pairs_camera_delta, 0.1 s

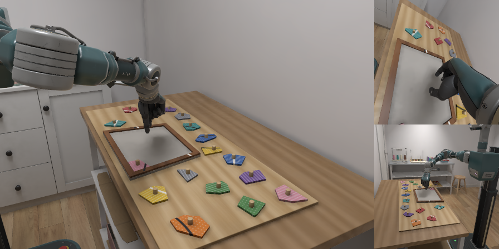R -126 4 983, 0 93 38, 4 -38 93, 22, tips 15 21 124, 15 73 125, 6 43 74, -10 40 66, -21 39 60. Base. Camera 460, -1 -93 -38

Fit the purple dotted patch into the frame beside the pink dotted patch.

position x=+7 y=-25 z=+62 rotation rx=+0.1 ry=+0.3 rz=+0.0 grip=-1 thumb thumb_x=+0 thumb_y=+0 thumb_z=+0 index index_x=+0 index_y=+0 index_z=+0 middle middle_x=+0 middle_y=+0 middle_z=+0 ring ring_x=+0 ring_y=+0 ring_z=+0 little little_x=+0 little_y=+0 little_z=+0 | base forward=+0 left=+0 turn_left=+0.0
